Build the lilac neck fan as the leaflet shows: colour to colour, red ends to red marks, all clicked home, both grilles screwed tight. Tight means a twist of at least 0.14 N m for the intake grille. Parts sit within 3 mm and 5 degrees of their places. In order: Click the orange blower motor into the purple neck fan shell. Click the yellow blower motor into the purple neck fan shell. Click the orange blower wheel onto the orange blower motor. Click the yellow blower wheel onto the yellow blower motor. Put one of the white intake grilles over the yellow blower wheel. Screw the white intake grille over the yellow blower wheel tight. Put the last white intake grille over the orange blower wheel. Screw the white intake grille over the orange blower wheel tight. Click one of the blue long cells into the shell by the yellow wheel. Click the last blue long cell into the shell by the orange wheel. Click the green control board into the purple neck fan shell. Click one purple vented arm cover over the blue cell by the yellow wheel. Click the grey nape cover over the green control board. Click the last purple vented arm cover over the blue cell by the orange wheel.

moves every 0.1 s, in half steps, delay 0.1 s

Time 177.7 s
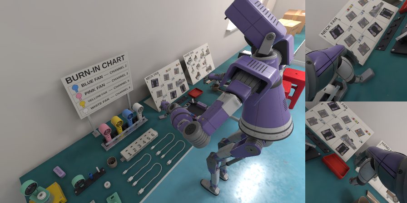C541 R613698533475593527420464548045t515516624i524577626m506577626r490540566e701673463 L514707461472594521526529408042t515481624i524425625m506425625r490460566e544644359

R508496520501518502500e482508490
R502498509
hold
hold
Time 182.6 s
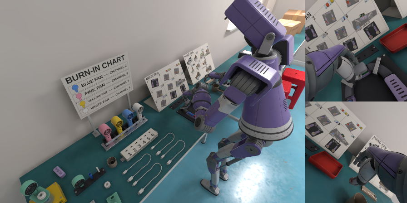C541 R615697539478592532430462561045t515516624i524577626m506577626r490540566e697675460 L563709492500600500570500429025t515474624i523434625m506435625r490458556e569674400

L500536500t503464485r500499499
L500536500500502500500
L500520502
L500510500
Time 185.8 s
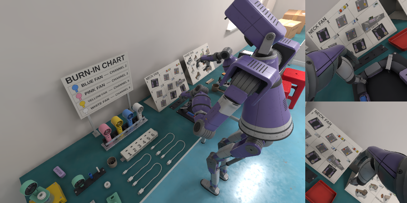C541 R593659538479595522423470557045t515516624i524577626m506577626r490540566e663675493 L557704484492599508569511428039t514481624i523427625m506427625r490458559e564671386

R492484500 L435480417522500522500r500501504e481446380
L442484425518500519500r500501503e487444396
R500500500 L453486438515500516500r500501502e492450420
L471492465e496468454
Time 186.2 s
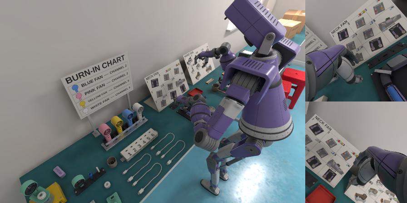C541 R589652538480596519422472556045t515516624i524577626m506577626r490540566e657672498 L541698467478594524566533432042t515482624i523425626m506425625r490459565e560661363

L489500487503500503500e500488484
Le502498499
hold
hold
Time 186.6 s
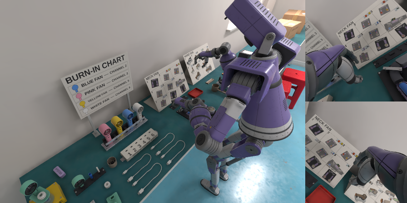C541 R589652538479596519422472556045t515516624i524577626m506577626r490540566e657672498 L538697462474592528564538433042t515482624i523425626m506425625r490460566e559657357

B500501500
B500503500
B501506500
L500500498 B501509500
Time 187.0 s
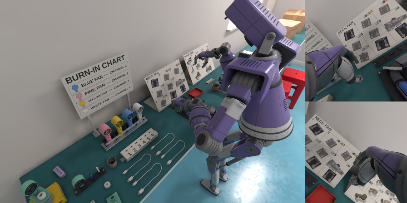C541 R589652538479596519422472556045t515516624i524577626m506577626r490540566e657672497 L537697462474592528564538433042t515482624i523425626m506425625r490460566e559657356

B502511500
B502513500
B502515500
B502518500
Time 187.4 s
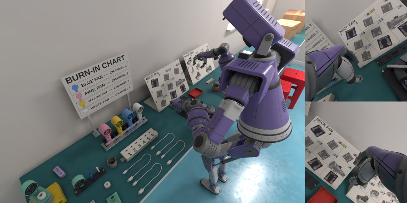C541 R585652535479596519422472556045t515516624i524577626m506577626r490540566e654672495 L534697459474592528564538433042t515482624i523425626m506425625r490460566e556657354

B503520500
B504523500
B504524500
B504527500
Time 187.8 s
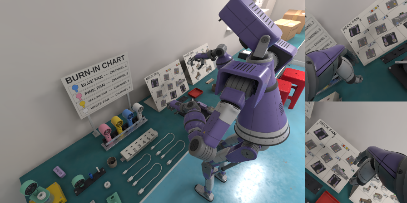C541 R579652530479596519422472556045t515516624i524577626m506577626r490540566e647672490 L528697454474592528564538433042t515482624i523425626m506425625r490460566e549657349

B504528500
B504530500
B505532500
B505534501
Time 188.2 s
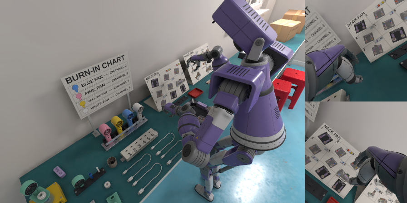C541 R571652524479596519422472556045t515516624i524577626m506577626r490540566e638672483 L519697448474592528564538433042t515482624i523425626m506425625r490460566e540657342

L498500500 B505536501
B505537500
B506538500
B506539500
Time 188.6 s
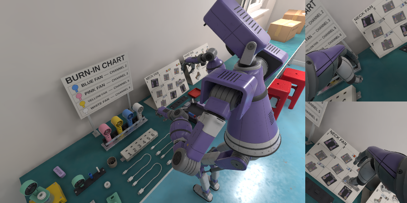C541 R558652514479596519422472556045t515516624i524577626m506577626r490540566e626672474 L506697439474593528564538434042t515482624i523425626m506425625r490460566e528657333

B506540500
B506541500
B506542500
B506542500
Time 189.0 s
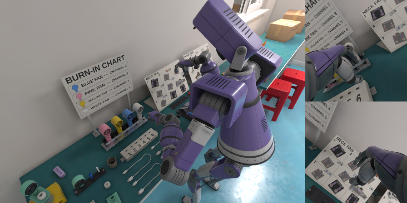C541 R544652505479596519422472556045t515516624i524577626m506577626r490540566e613672465 L493697429474593528564538434042t515482624i523425626m506425625r490460566e515657323

B506543500
B506542500
B506542500
B507543500
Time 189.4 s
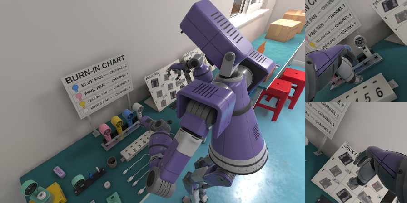C541 R530652494480596519422472556045t515516624i524577626m506577626r490540566e599672454 L479697418474593528564538434042t515482624i523425626m506425625r490460566e501657313

B507543501
B506542501
B506541500
B506542500
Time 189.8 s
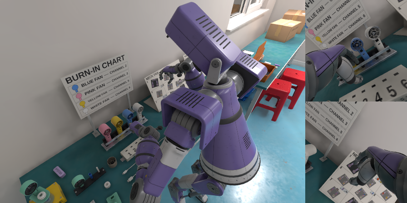C541 R517652485480596519422472556045t515516624i524577626m506577626r490540566e584672444 L466697409474593528565538434042t515482624i523425626m506425625r490460566e487657302

B506541500
B506540500
B506539500
B505537500
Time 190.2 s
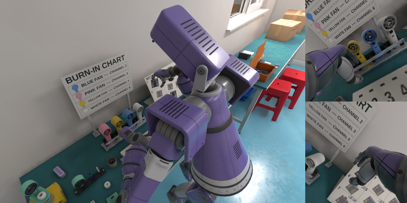C541 R502652473479596519422472556045t515516624i524577626m506577626r490540566e571672433 L451697398474593528564538434042t515482624i523425626m506425625r490460566e473657292

B505536500
B505535500
B505533500
B505532500
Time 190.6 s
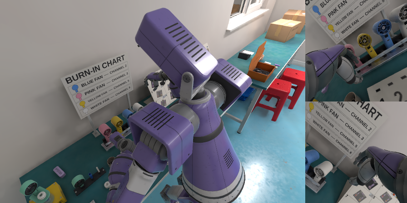C541 R492652465479596519422472556045t515516624i524577626m506577626r490540566e559672424 L440697390474592528564538434042t515482624i523425626m506425625r490460566e461657283

B505529500
B504529501
B504526501
B503524500
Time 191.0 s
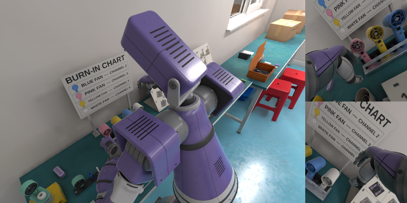C541 R480652457479596519422472556045t515516624i524577626m506577626r490540566e548672417 L429697381474593528564538434042t515482624i523425626m506425625r490460566e451657276

B503522500
B503520500
B503518500
B502515500
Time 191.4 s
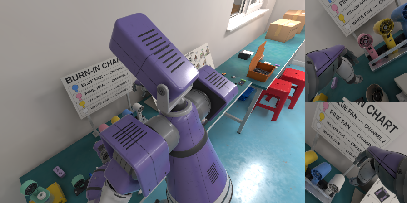C541 R472652451479596519422472556045t515516624i524577626m506577626r490540566e541672411 L421697375474592528565538434042t515482624i523425626m506425625r490460566e444657270

B502513500
B502510500
B501508500
B501505500
